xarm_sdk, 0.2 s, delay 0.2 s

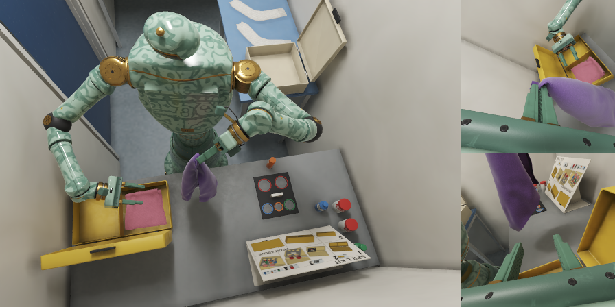R 473 -154 265, 0 93 -38, 100 1 1, 50. L 426 89 553, 43 -77 -47, -53 20 -82, 2. Base. Camera 704 123 1304, -37 6 -93, 0 100 7
right.set_servo_cartesian([473.3, -153.9, 265.0, 179.1, -67.9, 91.3])
right.set_gripper_position(390)
left.set_servo_cartesian([425.8, 89.5, 552.8, -119.7, -19.0, -140.2])
left.set_gripper_position(19)
base.move(0.0, 0.0, 0.0)

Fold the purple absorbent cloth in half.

right.set_servo_cartesian([473.1, -153.9, 265.1, 179.1, -67.9, 91.3])
left.set_servo_cartesian([420.3, 90.8, 550.7, -118.0, 4.7, -157.8])
left.set_gripper_position(0)
